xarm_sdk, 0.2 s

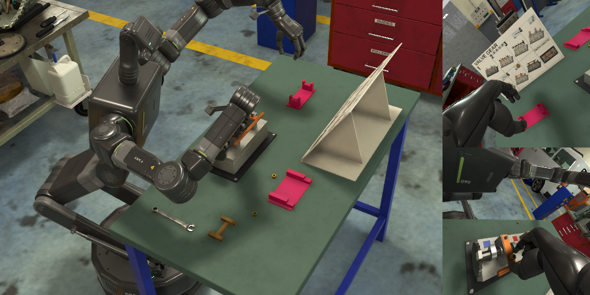R 448 -82 992, -1 0 -100, -43 90 0, 9, tips 15 30 124, 15 64 125, 7 43 74, -10 41 66, -21 39 59. L 568 284 1062, 0 0 -100, -93 37 0, 46, tips 14 -16 125, 24 -76 125, 6 -77 125, -10 -40 66, -21 -39 59. Camera 797 -1372 2119, -22 71 -67, 97 23 -7
right.set_servo_cartesian([448.2, -81.5, 992.2, -180.0, -0.4, -154.4])
right.set_gripper_position(77)
right.move_thumb(14.6, 30.1, 124.2)
right.move_index(15.4, 64.3, 125.3)
right.move_middle(6.7, 43.2, 73.6)
right.move_ring(-9.7, 40.5, 66.3)
right.move_little(-20.9, 39.5, 59.3)
left.set_servo_cartesian([567.8, 283.8, 1062.2, 180.0, 0.0, -111.8])
left.set_gripper_position(404)
left.move_thumb(14.5, -16.1, 124.8)
left.move_index(23.9, -76.4, 125.1)
left.move_middle(6.0, -77.1, 124.9)
left.move_ring(-10.1, -39.9, 66.3)
left.move_little(-21.0, -39.1, 59.3)

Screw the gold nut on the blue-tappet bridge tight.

right.set_servo_cartesian([447.6, -81.9, 991.8, -179.8, -0.5, -154.7])
right.set_gripper_position(67)
right.move_thumb(14.6, 32.0, 124.2)
right.move_index(15.4, 62.2, 125.2)
right.move_middle(6.6, 43.3, 73.8)
right.move_ring(-9.7, 40.5, 66.0)
right.move_little(-20.7, 39.4, 59.3)
left.set_servo_cartesian([567.6, 283.6, 1062.3, 180.0, 0.0, -111.8])
left.set_gripper_position(409)
left.move_thumb(14.6, -15.8, 124.0)
left.move_index(24.0, -76.5, 125.1)
left.move_middle(5.9, -77.2, 124.9)
left.move_ring(-10.2, -40.1, 65.6)
left.move_little(-20.6, -39.1, 59.5)
